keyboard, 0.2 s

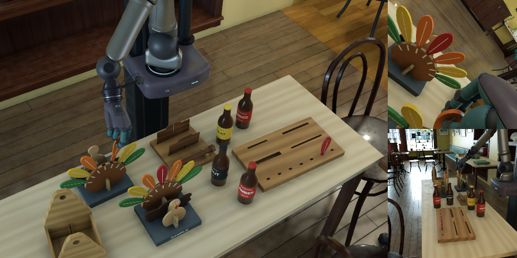R -176 1177 1039, -16 98 -15, 48 -6 -87, 1, tips 15 39 124, 23 54 126, 6 56 126, -10 43 56, -22 41 51. Base. Camera 1401, 4 73 68, 100 -5 0

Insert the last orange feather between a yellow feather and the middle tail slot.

> a2 f3 s2 x1 middle 0 0 -1
